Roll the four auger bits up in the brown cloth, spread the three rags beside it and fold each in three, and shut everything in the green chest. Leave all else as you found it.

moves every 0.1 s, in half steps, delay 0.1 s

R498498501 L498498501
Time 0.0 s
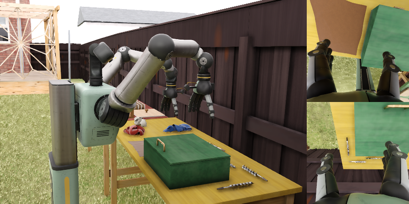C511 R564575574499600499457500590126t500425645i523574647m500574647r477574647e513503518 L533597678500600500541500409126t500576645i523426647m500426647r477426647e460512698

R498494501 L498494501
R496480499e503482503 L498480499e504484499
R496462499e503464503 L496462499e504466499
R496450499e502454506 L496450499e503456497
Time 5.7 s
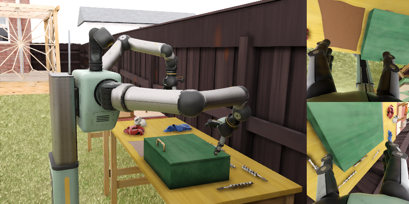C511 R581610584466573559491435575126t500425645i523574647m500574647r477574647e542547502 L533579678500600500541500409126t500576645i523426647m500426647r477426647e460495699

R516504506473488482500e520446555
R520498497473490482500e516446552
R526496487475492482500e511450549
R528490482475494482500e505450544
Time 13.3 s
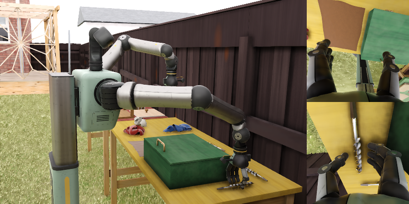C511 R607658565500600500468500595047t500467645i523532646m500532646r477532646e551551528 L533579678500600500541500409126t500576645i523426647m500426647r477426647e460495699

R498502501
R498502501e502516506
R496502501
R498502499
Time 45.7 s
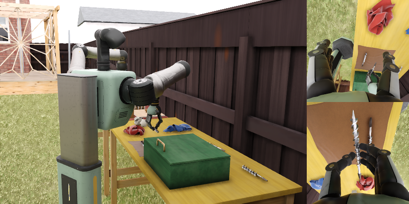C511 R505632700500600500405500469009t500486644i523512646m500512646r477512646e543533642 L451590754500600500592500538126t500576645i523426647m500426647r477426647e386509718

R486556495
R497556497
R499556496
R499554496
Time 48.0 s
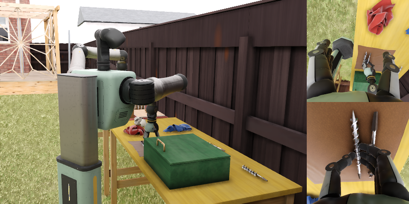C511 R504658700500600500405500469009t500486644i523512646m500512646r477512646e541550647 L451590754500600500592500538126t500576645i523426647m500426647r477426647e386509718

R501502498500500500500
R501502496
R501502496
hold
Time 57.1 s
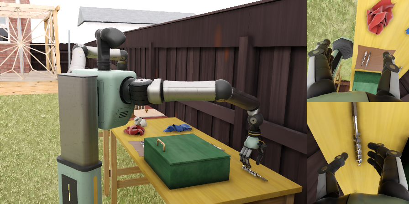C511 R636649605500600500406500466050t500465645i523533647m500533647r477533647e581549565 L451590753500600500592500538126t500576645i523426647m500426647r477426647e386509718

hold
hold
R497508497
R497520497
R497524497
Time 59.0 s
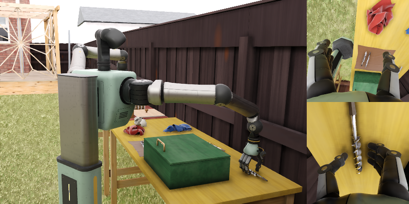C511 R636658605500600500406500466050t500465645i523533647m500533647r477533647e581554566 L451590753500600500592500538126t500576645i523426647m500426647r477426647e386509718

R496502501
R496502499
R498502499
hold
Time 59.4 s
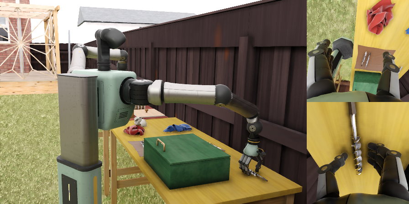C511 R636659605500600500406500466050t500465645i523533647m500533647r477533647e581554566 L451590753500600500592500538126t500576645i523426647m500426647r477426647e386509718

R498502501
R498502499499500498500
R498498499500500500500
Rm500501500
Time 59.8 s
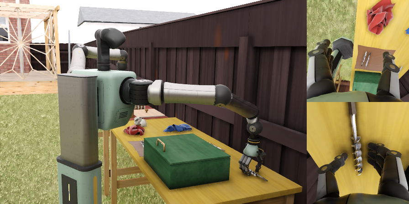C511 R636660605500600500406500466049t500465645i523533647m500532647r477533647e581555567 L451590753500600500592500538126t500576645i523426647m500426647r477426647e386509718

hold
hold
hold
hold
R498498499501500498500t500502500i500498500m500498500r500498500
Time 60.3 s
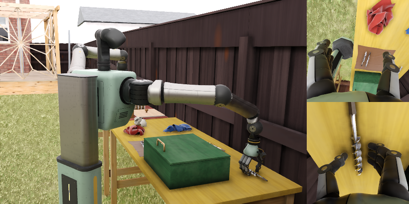C511 R636660605499600500406499466050t500465645i523533647m500533647r477533647e581555567 L451590753500600500592500538126t500576645i523426647m500426647r477426647e386509718

Rt500505500i500495500m500495500r500495500
hold
Rt500505500i500495500m500495500r500495500
Rt500505500i500495500m500495500r500495500
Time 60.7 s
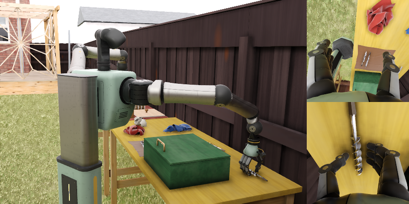C511 R636660605500600500406500466042t500469645i523529647m500529647r477528647e581554566 L451590753500600500592500538126t500576645i523426647m500426647r477426647e386509718

Rt500505500i500495500m500495500r500495500
Rt500506500i500495500m500495500r500495500
Rt500506500i500495500m500495500r500495500
Rt500506500i500495500m500495500r500495500
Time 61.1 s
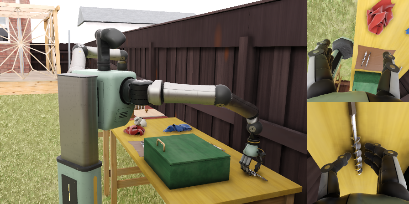C511 R636660605500600500406500466030t500475645i523524647m500523647r477522646e581554566 L451590753500600500592500538126t500576645i523426647m500426647r477426647e386509718

Rt500506500i500495500m500495500r500495500
Rt500505500i500495500m500495500r500495500
Rt500506500i500495500m500495500r500495500
Rt500500499i500495500m500495500r500495500
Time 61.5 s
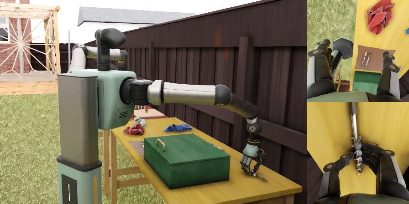C511 R636660605500600500406500466020t500480645i523518647m500518647r477517647e581554566 L451590753500600500592500538126t500576645i523426647m500426647r477426647e386509718

Rt500499500i500495500m500495500r500500499
Rt500502500i500499500m500499500r500499500
R498498501t500510497i500498499m500498499r500497499
Rt500517494i500495498m500495498r500493498
Rt500520492i500492497m500492497r500490497
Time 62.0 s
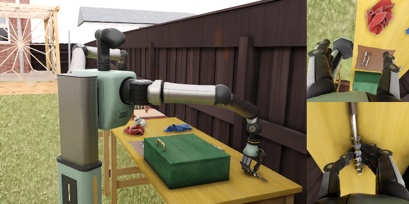C511 R636660605500600500406500466018t500481645i523516647m500516647r477516647e581554566 L451590753500600500592500538126t500576645i523426647m500426647r477426647e386509718

Rt500518493m500491497
Ri500491497
Rm500490496r500490496
hold
hold
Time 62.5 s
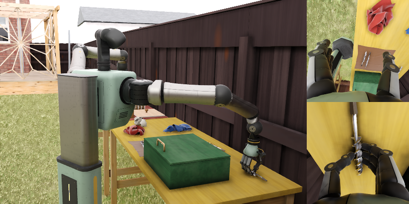C511 R636660605500600500406500466016t500482645i523516647m500516647r477516647e581554566 L451590753500600500592500538126t500576645i523426647m500426647r477426647e386509718

R498488499
R498478499
R496466499
R496460499
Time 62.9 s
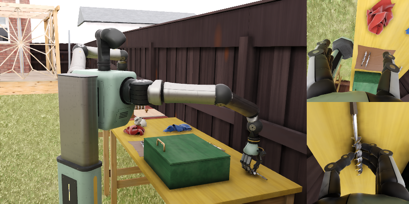C511 R636656605500600500406500466016t500482645i523516647m500516647r477516646e581553564 L451590753500600500592500538126t500576645i523426647m500426647r477426647e386509718

R494448502
R494438502
R492430502
R490426503
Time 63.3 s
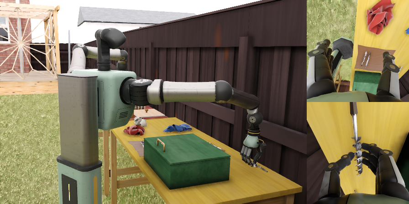C511 R636644605500600501406501466016t500482645i523516647m500516647r477516646e580548561 L451590753500600500592500538126t500576645i523426647m500426647r477426647e386509718

R489424505
R485426506
R478428512
R472430518e497468503
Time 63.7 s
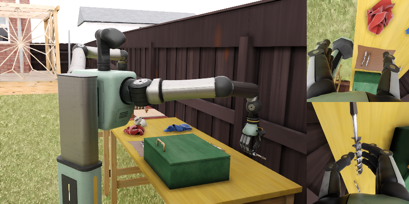C511 R633628607501600501406501466016t500482645i523516647m500516647r477516646e579543558 L451590753500600500592500538126t500576645i523426647m500426647r477426647e386509718

R463438524e496460507
R455448532e494458508
R445462543e495466512
R439476551
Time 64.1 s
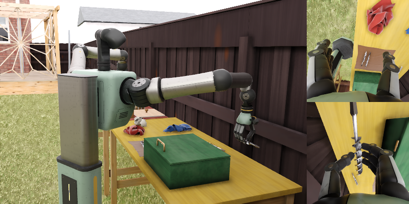C511 R624618614501600500406501466016t500482645i523516647m500516647r477516646e578535558 L451590753500600500592500538126t500576645i523426647m500426647r477426647e386509718

R433488559
R428496564
R428498566e500476539
R426496567e498470546
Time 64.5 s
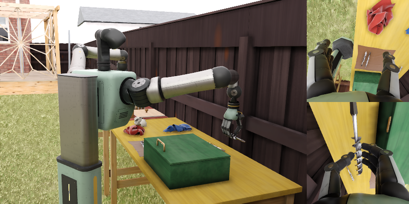C511 R610617628501600500406501466016t500482645i523516647m500516647r477516646e578532563 L451590753500600500592500538126t500576645i523426647m500426647r477426647e386509718

R426496565e498478548
R427498562
R428496564
R426498567501502502500
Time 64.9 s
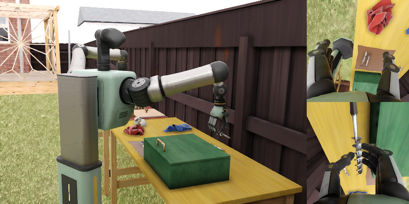C511 R594617642501600500406501466016t500482645i523516647m500516647r477516646e578528572 L451590754500600500592500538126t500576645i523426647m500426647r477426647e386509718

R428498566e491480567
R428498564e485472568
R426496567e483478571
R428496564e485490568
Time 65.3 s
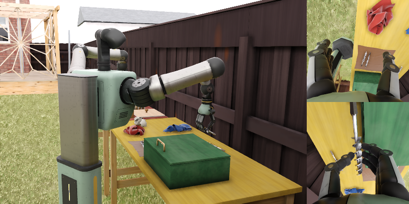C511 R579617657500600500406500467016t500482645i523516647m500516647r477516646e575524586 L451590754500600500592500538126t500576645i523426647m500426647r477426647e386509718

R428498564e481494571
R428498564
R428498564
R428496564
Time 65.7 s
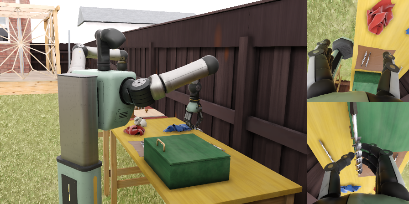C511 R564617671500600500406500467016t500482645i523516647m500516647r477516646e571523601 L451590754500600500592500538126t500576645i523426647m500426647r477426647e386509718

R428498564
R428498564
R428498564e458500575
R428498564e451496573
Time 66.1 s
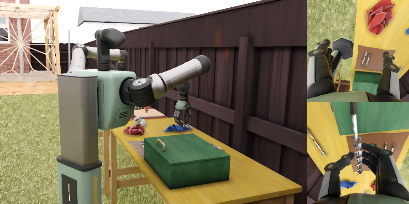C511 R548617686500600499406500467016t500482645i523516647m500516647r477516646e563523617 L451590754500600500592500538126t500576645i523426647m500426647r477426647e386509718

R430498564e440486571
R429498562e437490568
R432500557502502499500e442502563
R435508550t500516493i500490496m500491497r500490496
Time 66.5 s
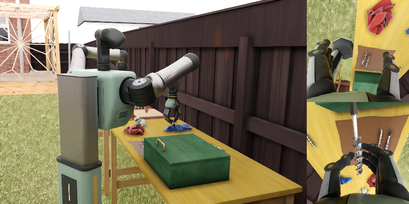C511 R533617700500600499405500468016t500482645i523516647m500516647r477516646e551521631 L451590754500600500592500538126t500576645i523426647m500426647r477426647e386509718

R440518538
R443526525
R446532516
R451538509
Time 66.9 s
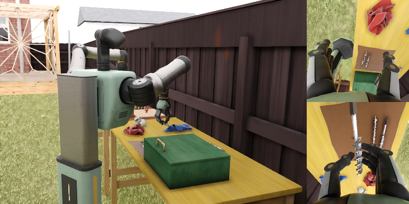C511 R520623707500600499405500468016t500482645i523516646m500516647r477516646e543526640 L451590754500600500592500538126t500576645i523426647m500426647r477426647e386509718

R456540505
R462544504
R472548503
R484554502
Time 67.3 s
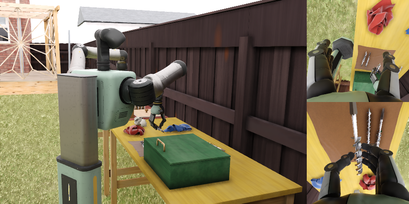C511 R512633709500600500405500468016t500482645i523516646m500516647r477516646e539533645 L451590754500600500592500538126t500576645i523426647m500426647r477426647e386509718

R496556499
R499556496
R501554496
R501548496
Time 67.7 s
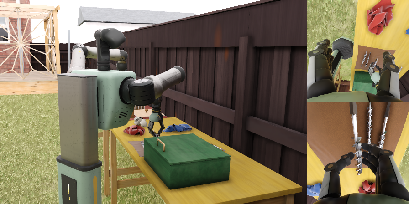C511 R511646709500600500405500468016t500482645i523516646m500516647r477516646e538541648 L451590754500600500592500538126t500576645i523426647m500426647r477426647e386509718

R499540496
R499532498
R501528498
R501522498
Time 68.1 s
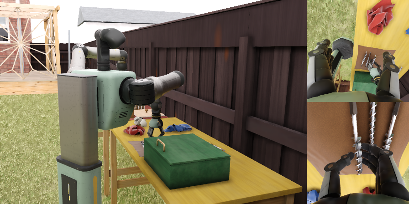C511 R511654709500600500405500468016t500482645i523516646m500516647r477516646e537547649 L451590754500600500592500538126t500576645i523426647m500426647r477426647e386509718

R499520496
R499518496
R501512496
hold
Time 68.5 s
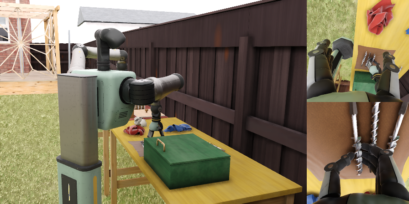C511 R511659709500600500405500468016t500482645i523516646m500516647r477516646e537549649 L451590754500600500592500538126t500576645i523426647m500426647r477426647e386509718

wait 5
R501498496
hold
hold
R501496498
hold
R499498496
R495498495
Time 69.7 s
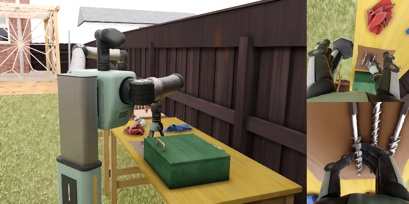C511 R511659709500600500405500468016t500482645i523516646m500516647r477516646e537549649 L451590754500600500592500538126t500576645i523426647m500426647r477426647e386509718

R492496494
R492496494
R493498496
R491498496
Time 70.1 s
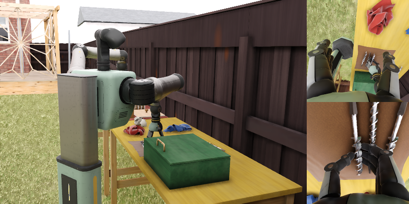C511 R510659708500600500405500468016t500482645i523516646m500516647r477516646e537549649 L451590754500600500592500538126t500576645i523426647m500426647r477426647e386509718

R490496494
R492496494
R492498494
R493498496
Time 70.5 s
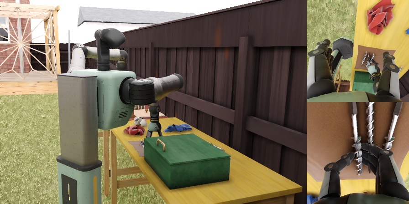C511 R508658708500600500405500468016t500482645i523516646m500516647r477516646e536549649 L451590754500600500592500538126t500576645i523426647m500426647r477426647e386509718

R495498495
R499500496
R499502496
R501502498
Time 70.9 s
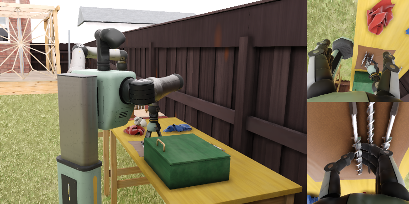C511 R507659708500600500405500468016t500482645i523516646m500516647r477516646e536550650 L451590754500600500592500538126t500576645i523426647m500426647r477426647e386509718

R501502498
R499502498
R499502496t500518493i500492497r500491497
R501496496
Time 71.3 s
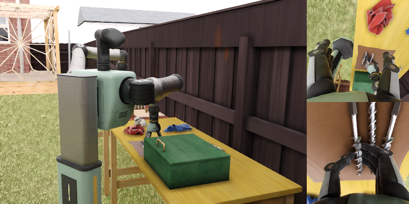C511 R507660708500600500405500468016t500482645i523516646m500516647r477516646e536550650 L451590754500600500592500538126t500576645i523426647m500426647r477426647e386509718

hold
R499498498
R499498498
hold
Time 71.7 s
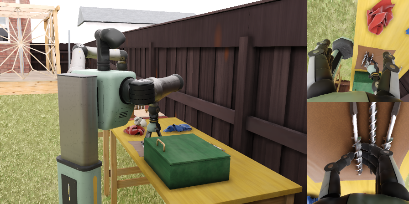C511 R507659708500600500405500468016t500482645i523516646m500516647r477516646e536550650 L451590754500600500592500538126t500576645i523426647m500426647r477426647e386509718

hold
Rt500516493i500492497m500492497r500492497
Rt500508496i500497498m500497498r500497498
Rt500498499i500504500m500504500r500504500
Rt500494500i500506500m500506500r500506500
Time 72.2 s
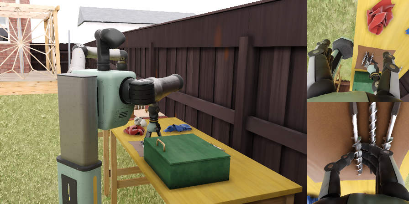C511 R507659708500600500405500468017t500482645i523517646m500517646r477517646e536550650 L451590754500600500592500538126t500576645i523426647m500426647r477426647e386509718

Rt500493500i500506500m500506500r500506500
Rm500504500
Rt500497500i500502500r500501500
Rt500499500
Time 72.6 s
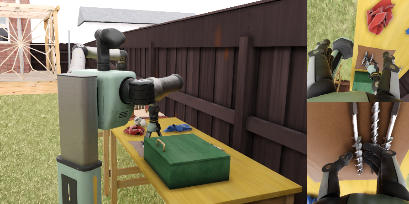C511 R507659708500600500405500468029t500476645i523522646m500523647r477523646e536550650 L451590754500600500592500538126t500576645i523426647m500426647r477426647e386509718

Rm500499500
hold
hold
R499484496
